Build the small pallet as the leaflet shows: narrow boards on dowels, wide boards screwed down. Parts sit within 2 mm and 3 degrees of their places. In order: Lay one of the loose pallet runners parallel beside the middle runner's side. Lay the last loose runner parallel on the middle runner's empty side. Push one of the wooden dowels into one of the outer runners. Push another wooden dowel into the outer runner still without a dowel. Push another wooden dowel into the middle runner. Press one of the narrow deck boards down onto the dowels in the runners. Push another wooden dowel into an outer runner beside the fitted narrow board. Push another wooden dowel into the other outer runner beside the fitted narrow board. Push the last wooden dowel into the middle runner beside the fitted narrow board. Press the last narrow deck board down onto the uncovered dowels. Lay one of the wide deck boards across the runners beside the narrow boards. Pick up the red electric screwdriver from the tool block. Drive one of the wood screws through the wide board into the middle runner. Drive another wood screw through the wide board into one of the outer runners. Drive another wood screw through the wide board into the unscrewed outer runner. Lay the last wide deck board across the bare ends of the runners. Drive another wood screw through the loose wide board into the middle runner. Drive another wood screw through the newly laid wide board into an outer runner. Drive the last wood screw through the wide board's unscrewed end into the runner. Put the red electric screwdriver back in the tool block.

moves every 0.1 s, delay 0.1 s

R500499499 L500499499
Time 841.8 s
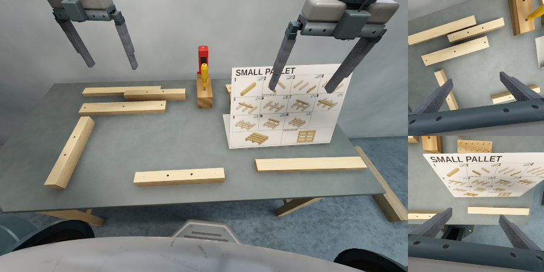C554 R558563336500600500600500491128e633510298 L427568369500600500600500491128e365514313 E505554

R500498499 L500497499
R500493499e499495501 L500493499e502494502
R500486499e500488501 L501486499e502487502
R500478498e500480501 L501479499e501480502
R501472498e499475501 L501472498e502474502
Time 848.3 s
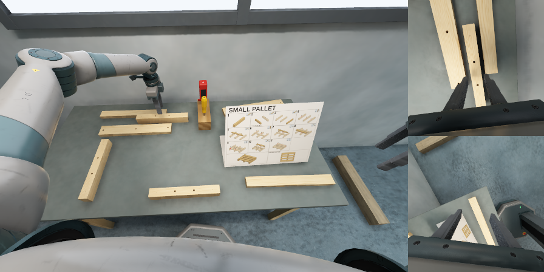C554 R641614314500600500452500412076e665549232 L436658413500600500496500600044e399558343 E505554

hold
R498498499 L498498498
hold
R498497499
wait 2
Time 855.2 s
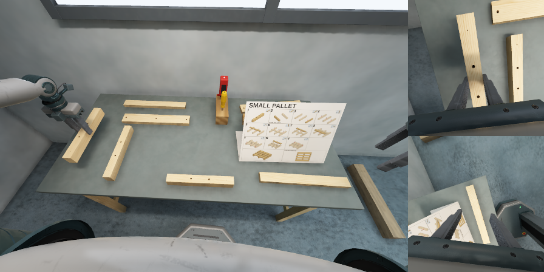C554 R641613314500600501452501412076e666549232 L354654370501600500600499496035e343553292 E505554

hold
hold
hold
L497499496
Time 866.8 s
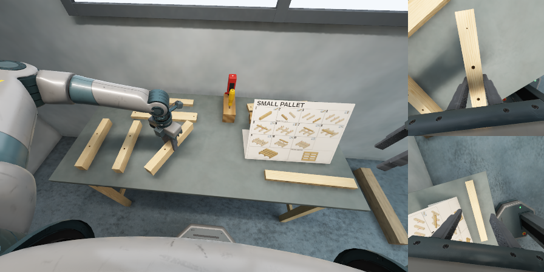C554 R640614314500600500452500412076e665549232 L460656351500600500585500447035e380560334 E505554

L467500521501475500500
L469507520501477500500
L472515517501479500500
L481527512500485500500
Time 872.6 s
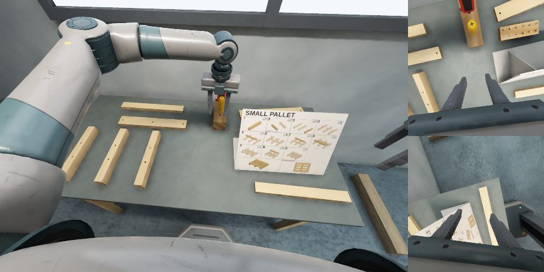C554 R640615315500600500452500412076e667549235 L512623373500600500599500485050e433544353 E505554

B548460501
B546462500
B542465500
B536470500
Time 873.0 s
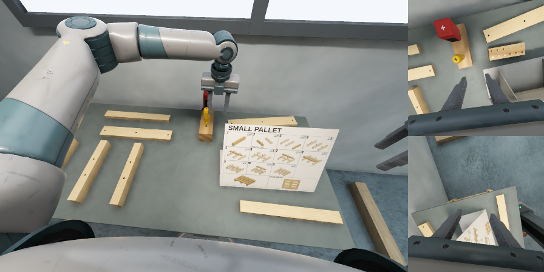C554 R640615314500600500452500412076e664549232 L511623372500600500599500485050e429544350 E505554

B528476500
B519484500
B510492500
hold
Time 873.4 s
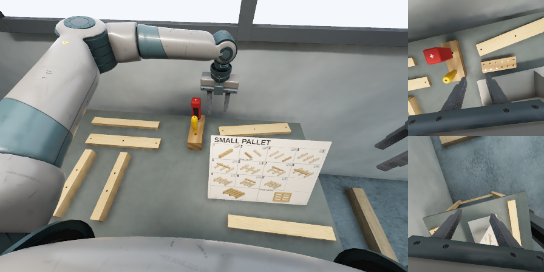C554 R639615314500600500452500412076e664549232 L511623372499600500599500485050e429544350 E505554

hold
hold
hold
hold
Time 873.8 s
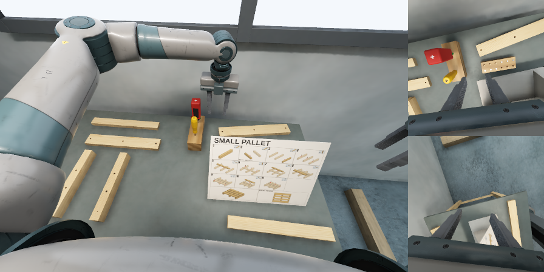C554 R640614314500600501452501412076e665549233 L511622372500600500599500485050e430544351 E505554

hold
hold
hold
L502517497500499500500
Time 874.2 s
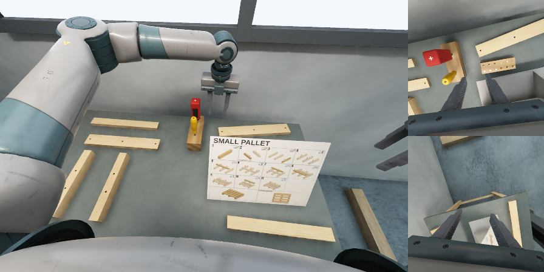C554 R640615314500600500452500412076e664549232 L511623372500600500599500485050e429544350 E505554

R499499499 L508536496500498500500
L512555494500497500500
L514562494e519538500
L514566493501496499500e521540499
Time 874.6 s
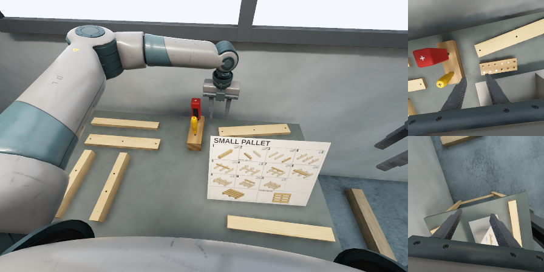C554 R640614314500600500452500412076e664549233 L513629372500600500599500486050e432550351 E505554

L514565492501496499500
L513561492
L511552493501498500500
L508535496
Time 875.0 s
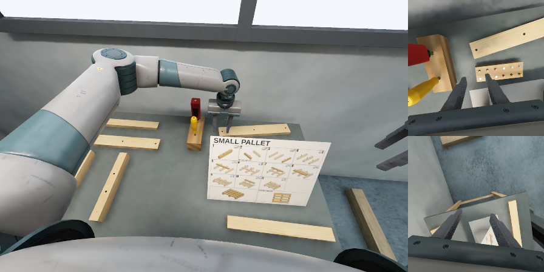C554 R640614314500600500452500412076e664549232 L518650370500600500600500490050e438562350 E505554

hold
hold
L499501498
hold
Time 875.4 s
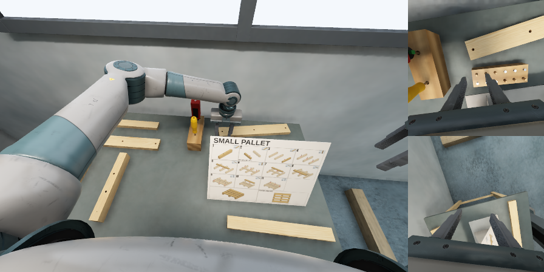C554 R640614314500600500452500412076e664549232 L520662369500600500600500491050e441568349 E505554

hold
hold
L499499499500500500465
hold
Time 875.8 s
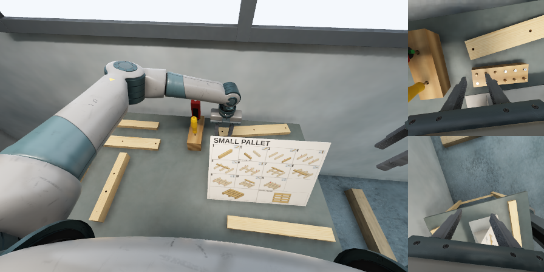C554 R640614314500600500452500412076e664549232 L520662369500600500600500491050e441568349 E505554

hold
hold
L499500500
L500508501
L501517501
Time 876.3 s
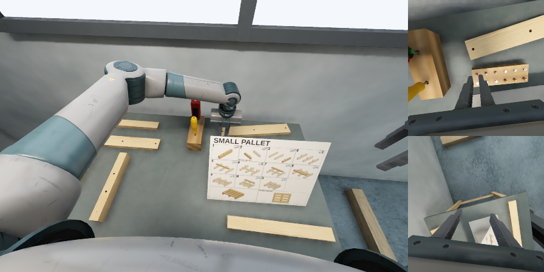C554 R640614314500600500452500412076e664549232 L520662369500600500600500491015e441569349 E505554

L501524501
L500524500e507515496
L499517499e505511497
L499508499e505503499
